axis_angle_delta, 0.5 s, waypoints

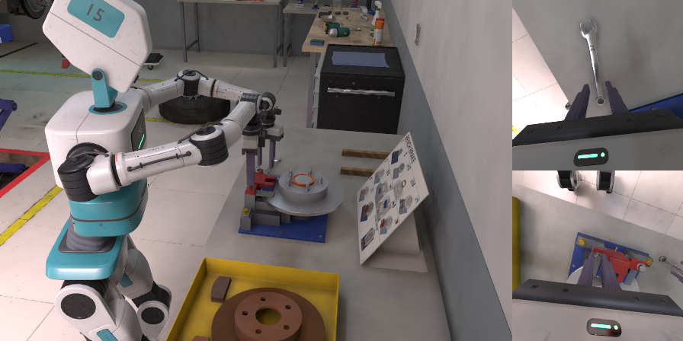R 464 100 157, 0 0 -100, 9 100 0, 16. L 536 427 45, 0 0 -100, 89 -46 0, 39. Base. Camera 409 -1257 909, 5 88 -47, 100 -5 0

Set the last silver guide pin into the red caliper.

right position: 0.0 0.0 -1.3; rotation: 0.01 -0.01 1.00 7.0; gripper: 0.0
left position: 0.0 0.0 0.0
